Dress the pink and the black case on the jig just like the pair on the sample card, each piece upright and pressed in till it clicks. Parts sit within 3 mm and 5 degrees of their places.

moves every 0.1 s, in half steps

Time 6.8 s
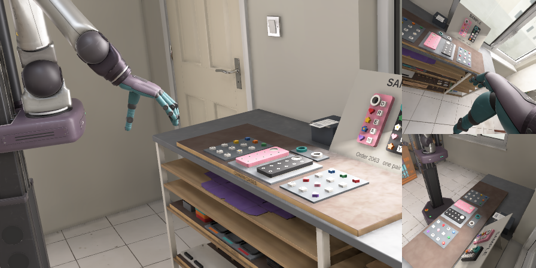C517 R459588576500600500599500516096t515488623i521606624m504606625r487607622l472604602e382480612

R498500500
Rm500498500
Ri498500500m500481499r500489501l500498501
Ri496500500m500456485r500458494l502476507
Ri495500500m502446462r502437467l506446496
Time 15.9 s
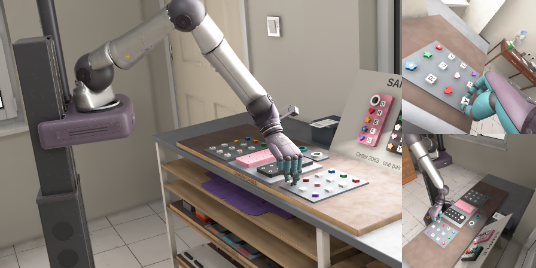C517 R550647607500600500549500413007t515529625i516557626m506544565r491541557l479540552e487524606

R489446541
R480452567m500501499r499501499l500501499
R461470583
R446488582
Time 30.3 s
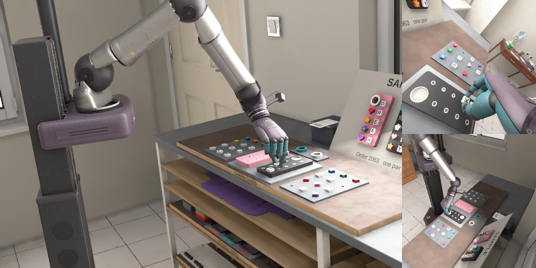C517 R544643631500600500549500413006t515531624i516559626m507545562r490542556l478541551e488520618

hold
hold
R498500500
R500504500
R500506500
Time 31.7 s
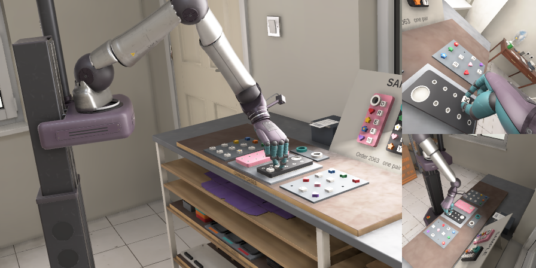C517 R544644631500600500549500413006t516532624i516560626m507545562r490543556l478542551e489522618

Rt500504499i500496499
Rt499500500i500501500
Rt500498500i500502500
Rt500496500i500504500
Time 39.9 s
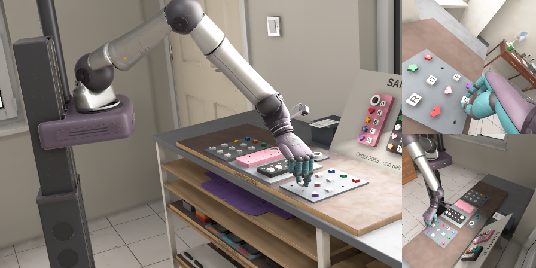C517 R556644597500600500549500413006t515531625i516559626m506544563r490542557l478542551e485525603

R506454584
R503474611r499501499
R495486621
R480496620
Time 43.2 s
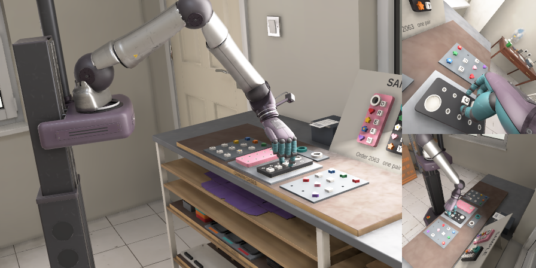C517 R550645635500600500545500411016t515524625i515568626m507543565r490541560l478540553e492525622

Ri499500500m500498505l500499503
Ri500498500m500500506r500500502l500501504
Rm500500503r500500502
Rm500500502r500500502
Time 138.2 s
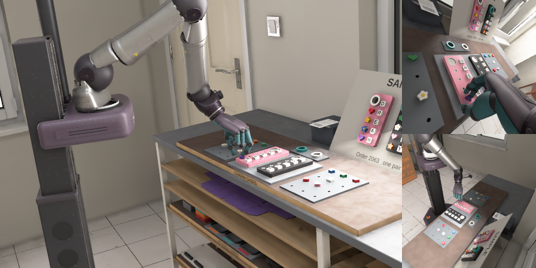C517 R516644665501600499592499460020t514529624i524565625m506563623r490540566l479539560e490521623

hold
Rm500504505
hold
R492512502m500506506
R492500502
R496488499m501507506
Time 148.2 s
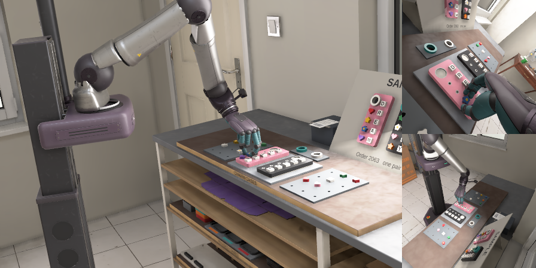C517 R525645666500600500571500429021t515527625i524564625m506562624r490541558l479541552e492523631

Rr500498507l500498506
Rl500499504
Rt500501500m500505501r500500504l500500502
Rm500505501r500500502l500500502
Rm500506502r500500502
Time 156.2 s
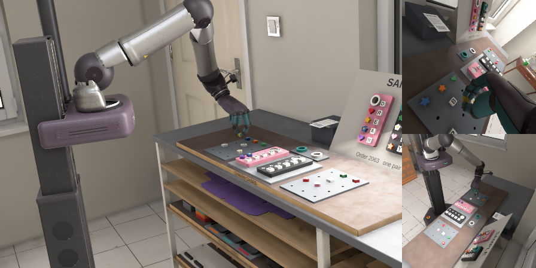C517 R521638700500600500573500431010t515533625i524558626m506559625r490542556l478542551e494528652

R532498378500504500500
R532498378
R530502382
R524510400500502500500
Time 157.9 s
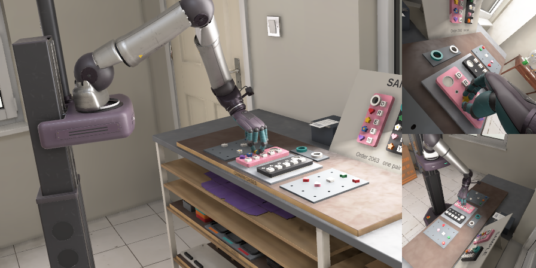C517 R531645669500600500571500430010t515533625i524558625m506558625r490543556l478542551e493525632

hold
hold
Rt500507498i500496499m500497498
Rt500502500i500499500m500499500
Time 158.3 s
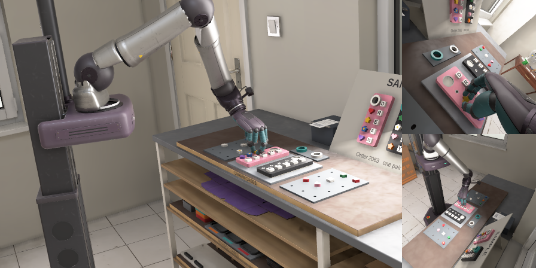C517 R531645669500600500571500430010t515533625i524558626m506559625r490543556l478542551e494525632

Rt500499500i500501500m500501500
Rt500497500i499503500m500503500
Rt500495500i500505500m500505500
Ri500506500m500505500r500498504l500500503
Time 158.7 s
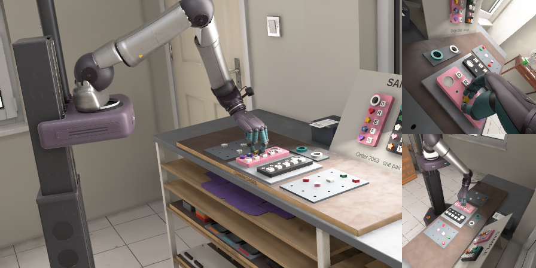C517 R531645669500600500571500430018t515529625i524563626m506562625r490543556l478542551e494525632

Rt500498500i500503500m500504500r500499503l500499503
R500500498m500504501r500498506l501498506
Rt500501500r500499504l500499503
Rm501504501r500500504l500500503
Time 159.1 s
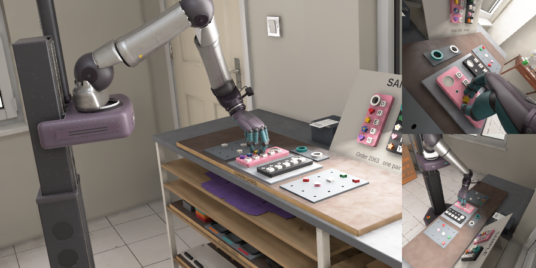C517 R531645669500600500571500429020t515528625i524565626m506563625r490541562l478540557e494525632

Rm501505501r500500502l500500502
Rr500500502
R500496498r500500502
R500484498m500505502r500500502l500500501
R498472500m500505502r500499501
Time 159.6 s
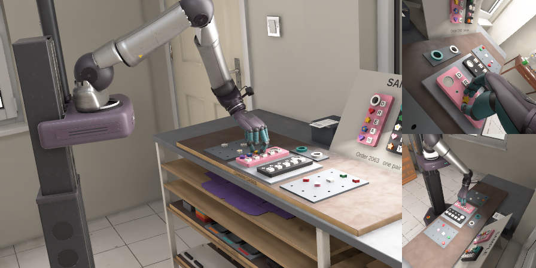C517 R531644669500600500571500429021t515529625i524565626m507566625r490541565l478540559e493525632

R496470509r500499501
R491474518m500499500l501499501
R493484516m500497499
R496492509
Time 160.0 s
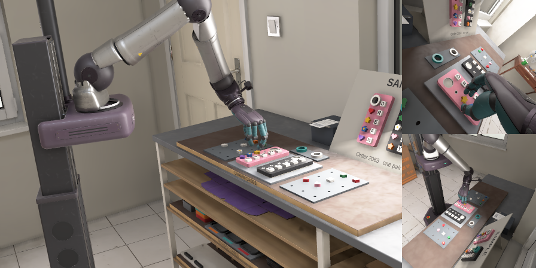C517 R531640671500600500571500429022t515529625i524565626m506567626r490540566l479539560e492522633

hold
Rm500499500
hold
R499500496
R500500488500502500500
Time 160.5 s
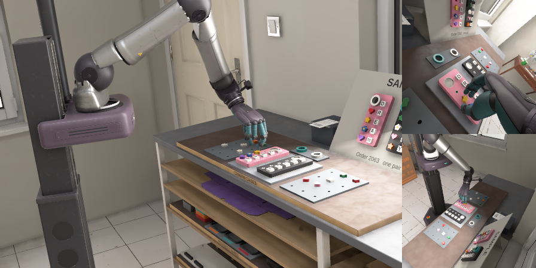C517 R531639672500600500571500429021t515529625i524565626m506565625r490540566l479539560e492522633

R502504479500506500500
R501518482
R500530488
R499530496
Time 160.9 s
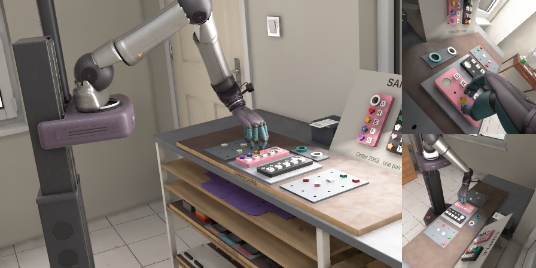C517 R531642669500600500569500428021t515529625i524565626m506565625r490540566l479539560e493524632

R500518498
R498508498
R498502498
hold
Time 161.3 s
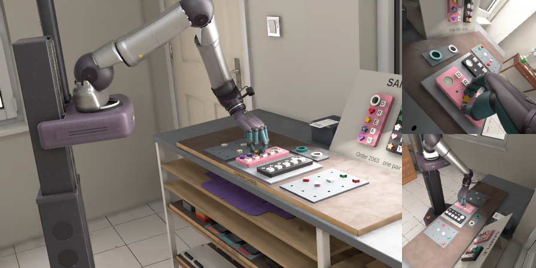C517 R531644669500600500569500428021t515529625i524565626m506564625r490540566l479539560e494525633

Rt500507500i500494500m500496501
hold
Rt500507499i500493499m500495500
Rt500502499i500498499
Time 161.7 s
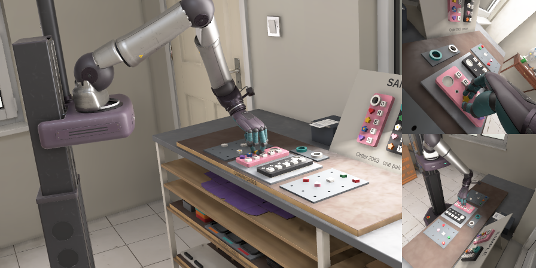C517 R531645669500600500569500428012t515533625i524559626m507560626r490540566l479539560e494525633

Rt501506498i499497499m500497498r500500499l500500499
Rt501511497i499495499m500496498r500500497l500500497
Rl501500497
Ri499495498r500500497
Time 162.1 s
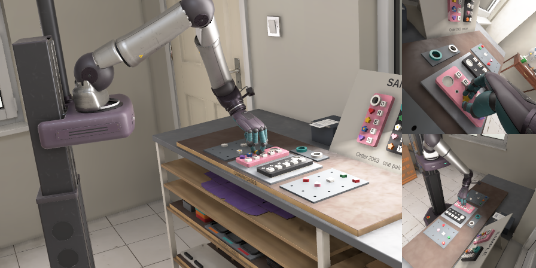C517 R531645669500600500569500428010t515534625i524559626m507560625r490540564l479539557e494525633

Rr500500497l501501497
Rr500500497
hold
Rr500500497l500500498
Rt501507498i499496499r500500498
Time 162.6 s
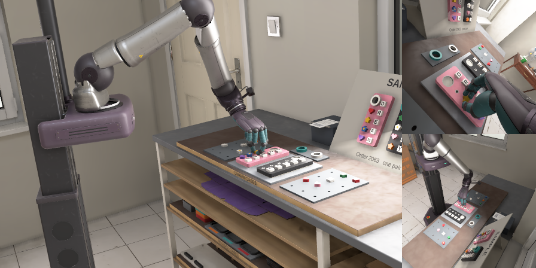C517 R531645669500600500569500428010t515534625i524559625m507560625r491540560l479540554e494525633

Rt500503500i500499500m500499500r499500500l501500500
Rt500499500i500501500m500501500r500500502l500500501
Rt500497500i500503500m500503500
Rt500495500i500505500m500505500l500500501
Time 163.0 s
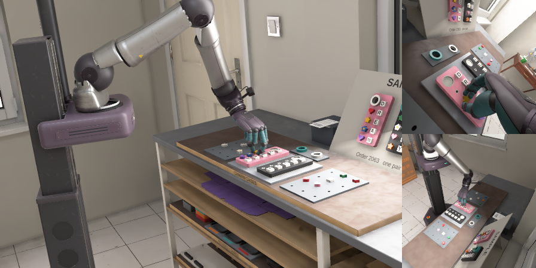C517 R531645669500600500569500428014t514532625i524561626m507561626r491540561l479540554e494525633

Rt500496500
Rm500504500
Rm500504501
Rm500504501
Rm500505501
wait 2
Rm501505502
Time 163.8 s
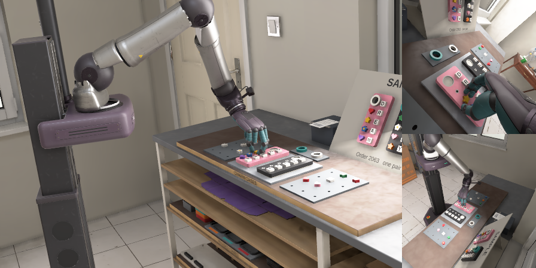C517 R531645669500600500569500428021t514528625i524565626m507564625r491540561l479540555e494525633

hold
R499496496m501506502
R499486496
R500474498
R498470509m500504501
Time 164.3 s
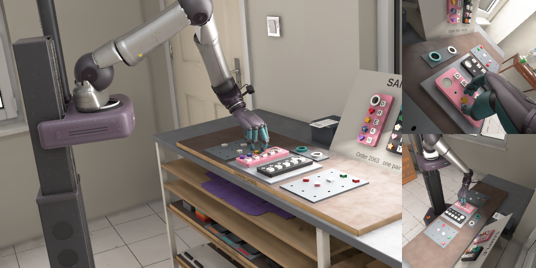C517 R531642669500600500569500428024t514528625i524565626m508569626r491540561l479540555e493524633

R496474519m499499500r500500501l500500501
R495484517m499496499r500500502l500500502
R496492509m499496499r499501503l500499503
Rm500497499r499501503
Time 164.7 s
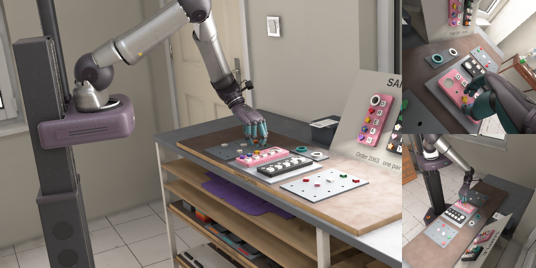C517 R531639672500600500569500428022t514528625i524565626m506566626r490540564l479539557e492522634

Rr500500502l500500502
Rr500500502l500500502
R498500500
R499504504
R498510511
R498514509
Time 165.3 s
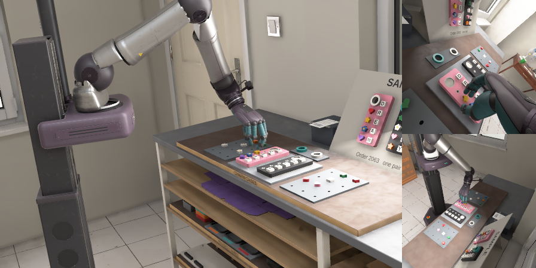C517 R530640673500600500569500428022t514528625i524565626m507565625r490540566l478539560e492523634

R499514504e509518502
R498514500
R498516498
R498518498
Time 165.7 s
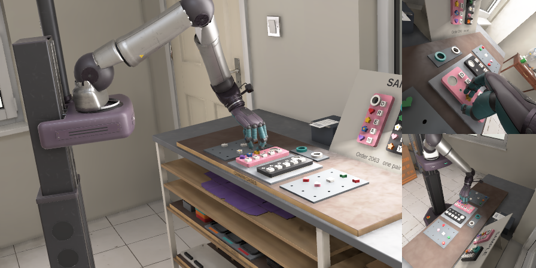C517 R531643674500600500569500428021t514528625i524565626m507564625r490540566l478539560e494525635

R496520501
R496520501
Rm500503503
Rm500503504
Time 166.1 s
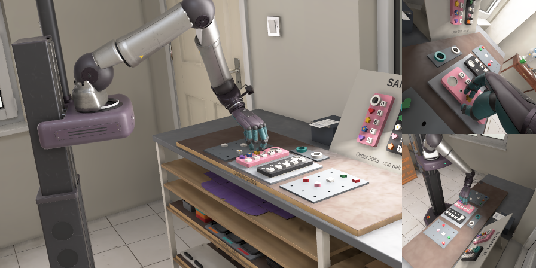C517 R531644673501600499569499428020t514528625i524565626m506562622r490540566l478539560e494526636

Rm500505505
Rm500505506
R493512503m500506506
R493502503m500507506
R494490499502498502500m500508506
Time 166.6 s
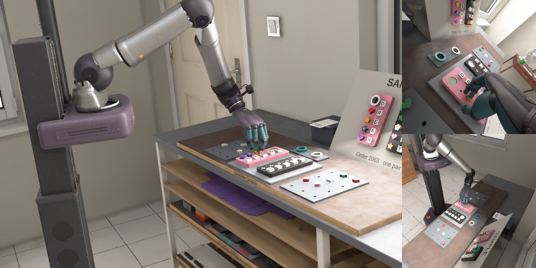C517 R531643673500600499569499428021t514528625i524565626m506563625r490540566l478539560e494526636

R503478481502492502500m501508506
R516470454502486500500
R534472420502482500500m501503501
R547480395502480500500m500496497
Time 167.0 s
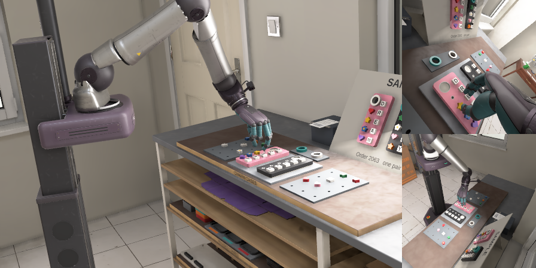C517 R534639668500600500574500433024t514528625i524565626m507570630r490540566l478539560e491521630

R555492382500480500500m500495496e476484415
R558496377500480500500
R558498375500480500500
R558498375500478500500
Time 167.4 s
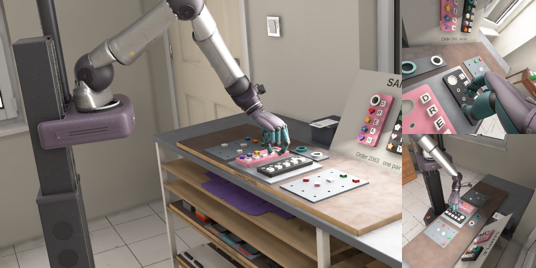C517 R545638644500600500582500443022t514528625i524565626m507565626r490540566l478539560e487518615

R556498377502478498500
R556500377502480498500e475506433
R556506379500480498500e480516437
R554516386500480500500
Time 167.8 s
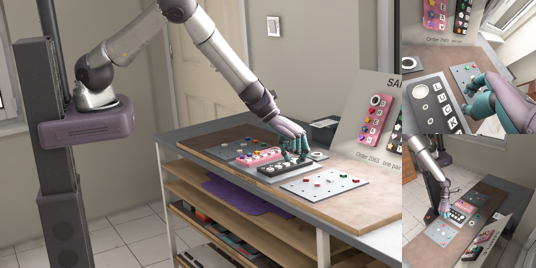C517 R556639623500600500589500454022t514528625i524565626m507565626r490540566l478539560e482519604

R540536413500480500500
R524548445500480498500
R509540474500486498500
R502520491
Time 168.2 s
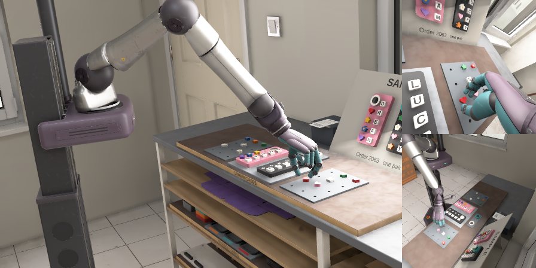C517 R560646613500600500593500464022t514528625i524565626m507565626r490540566l478539560e483525598

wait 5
R498498502
hold
hold
hold
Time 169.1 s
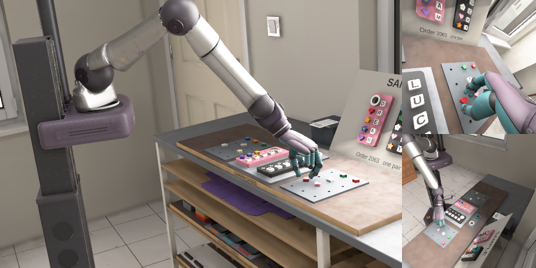C517 R561647613500600500593500464022t514528625i524565626m507565626r490540566l478539560e483526597

R498508500
R498518498
R498520498
R498514498
